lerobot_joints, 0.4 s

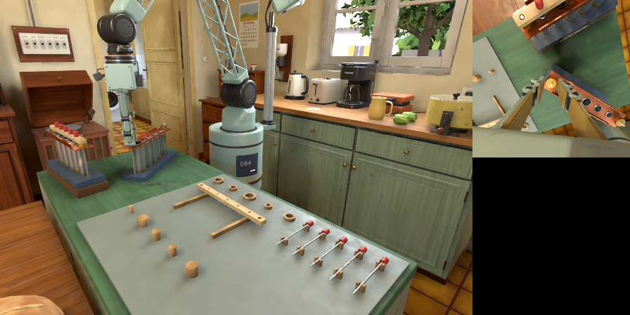R joints 63 22 117 0 40 42, 318 -558 161, 0 0 -100, -97 25 0, 36. Torso joints 38. Base. Camera 1318 -637 426, -85 41 -34, 44 90 0
{"j1.pos": 62.7, "j2.pos": 22.3, "j3.pos": 117.5, "j4.pos": -0.1, "j5.pos": 39.9, "j6.pos": 42.0, "grip.pos": 20, "t1.pos": 37.6, "forward.pos": 0.0, "left.pos": 0.0, "turn_left.pos": 0.0}

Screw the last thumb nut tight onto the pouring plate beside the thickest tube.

{"j1.pos": 62.5, "j2.pos": 22.4, "j3.pos": 117.3, "j4.pos": -0.5, "j5.pos": 40.2, "j6.pos": 4.8, "grip.pos": 20, "t1.pos": 37.5, "forward.pos": 0.0, "left.pos": 0.1, "turn_left.pos": 0.0}
